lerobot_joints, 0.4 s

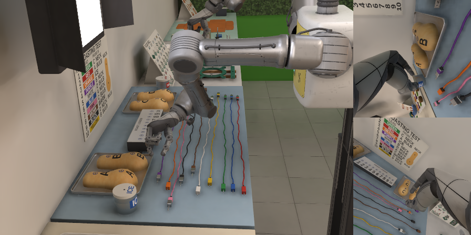R joints 6 133 -24 134 76 -22 58, 498 -460 347, 0 0 -100, 100 0 0, 12, tips 15 31 134, 16 70 135, 7 47 80, -11 44 72. L joints 94 17 -124 103 58 -99 98, 603 117 103, -1 82 -58, -100 -1 0, 12, tips 15 -31 134, 16 -71 135, 7 -47 80, -11 -44 71. Torso joints 807. Base. Camera 359 1365 801, 12 -90 -41, -99 -11 -5
{"right_j1.pos": 6.1, "right_j2.pos": 133.5, "right_j3.pos": -23.7, "right_j4.pos": 133.8, "right_j5.pos": 76.4, "right_j6.pos": -22.4, "right_j7.pos": 58.3, "right_grip.pos": 11, "right_thumb_x.pos": 15.3, "right_thumb_y.pos": 30.7, "right_thumb_z.pos": 134.1, "right_index_x.pos": 16.5, "right_index_y.pos": 69.9, "right_index_z.pos": 135.1, "right_middle_x.pos": 6.9, "right_middle_y.pos": 47.3, "right_middle_z.pos": 80.2, "right_ring_x.pos": -10.7, "right_ring_y.pos": 43.6, "right_ring_z.pos": 71.6, "left_j1.pos": 94.3, "left_j2.pos": 16.8, "left_j3.pos": -124.0, "left_j4.pos": 103.3, "left_j5.pos": 58.1, "left_j6.pos": -98.8, "left_j7.pos": 97.7, "left_grip.pos": 11, "left_thumb_x.pos": 15.3, "left_thumb_y.pos": -30.8, "left_thumb_z.pos": 134.2, "left_index_x.pos": 16.4, "left_index_y.pos": -70.5, "left_index_z.pos": 135.3, "left_middle_x.pos": 6.9, "left_middle_y.pos": -47.2, "left_middle_z.pos": 80.4, "left_ring_x.pos": -10.6, "left_ring_y.pos": -43.6, "left_ring_z.pos": 71.1, "t1.pos": 807.3, "forward.pos": 0.0, "left.pos": 0.0, "turn_left.pos": 0.0}

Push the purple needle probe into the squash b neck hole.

{"right_j1.pos": 9.6, "right_j2.pos": 124.8, "right_j3.pos": -31.0, "right_j4.pos": 126.4, "right_j5.pos": 62.4, "right_j6.pos": -26.6, "right_j7.pos": 57.7, "right_grip.pos": 12, "right_thumb_x.pos": 14.9, "right_thumb_y.pos": 30.6, "right_thumb_z.pos": 134.1, "right_index_x.pos": 16.3, "right_index_y.pos": 70.4, "right_index_z.pos": 135.2, "right_middle_x.pos": 6.8, "right_middle_y.pos": 47.2, "right_middle_z.pos": 79.4, "right_ring_x.pos": -10.8, "right_ring_y.pos": 43.8, "right_ring_z.pos": 71.5, "left_j1.pos": 94.3, "left_j2.pos": 16.8, "left_j3.pos": -124.0, "left_j4.pos": 103.2, "left_j5.pos": 58.2, "left_j6.pos": -98.8, "left_j7.pos": 97.6, "left_grip.pos": 11, "left_thumb_x.pos": 15.4, "left_thumb_y.pos": -31.0, "left_thumb_z.pos": 134.2, "left_index_x.pos": 16.6, "left_index_y.pos": -70.9, "left_index_z.pos": 135.0, "left_middle_x.pos": 6.8, "left_middle_y.pos": -47.1, "left_middle_z.pos": 80.8, "left_ring_x.pos": -11.0, "left_ring_y.pos": -43.5, "left_ring_z.pos": 71.2, "t1.pos": 806.8, "forward.pos": 0.3, "left.pos": 0.0, "turn_left.pos": 0.0}
